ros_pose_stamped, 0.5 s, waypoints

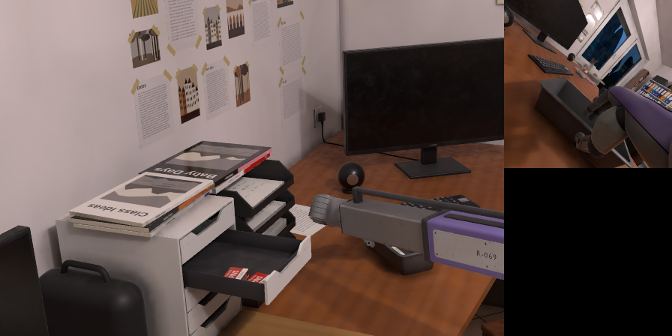R 599 -474 43, -24 -34 -91, -52 -74 42, 33, tips 15 23 122, 21 71 123, 4 71 123, -13 70 119, -27 72 108. Camera 82 1229 846, 44 -84 -31, -89 -45 -6
pose: {position: {x: 0.5987, y: -0.4743, z: 0.0431}, orientation: {x: 0.931, y: -0.295, z: -0.066, w: 0.206}}
gripper: {position: 0.0328}
thumb: {thumb_x: 0.0151, thumb_y: 0.0233, thumb_z: 0.1219}
index: {index_x: 0.0208, index_y: 0.0711, index_z: 0.1229}
middle: {middle_x: 0.0040, middle_y: 0.0712, middle_z: 0.1227}
ring: {ring_x: -0.0126, ring_y: 0.0696, ring_z: 0.1191}
little: {little_x: -0.0275, little_y: 0.0723, little_z: 0.1078}

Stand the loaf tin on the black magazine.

pose: {position: {x: 0.5966, y: -0.4785, z: 0.0153}, orientation: {x: 0.931, y: -0.295, z: -0.065, w: 0.205}}
gripper: {position: 0.0181}
thumb: {thumb_x: 0.0148, thumb_y: 0.0305, thumb_z: 0.1219}
index: {index_x: 0.0208, index_y: 0.0615, index_z: 0.1225}
middle: {middle_x: 0.0040, middle_y: 0.0629, middle_z: 0.1227}
ring: {ring_x: -0.0126, ring_y: 0.0611, ring_z: 0.1196}
little: {little_x: -0.0275, little_y: 0.0634, little_z: 0.1077}
